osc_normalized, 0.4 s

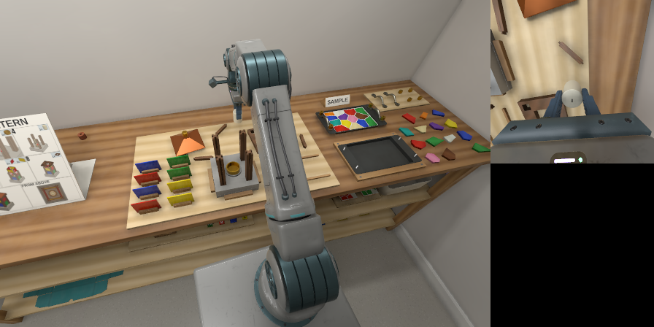R 703 -50 100, 0 0 -100, 100 -6 0, 36. Camera -4 128 682, 59 -18 -78, -29 -96 0

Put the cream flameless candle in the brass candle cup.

[-0.376, 0.136, 0.435, 0.000, 0.000, 0.000, 0.53]
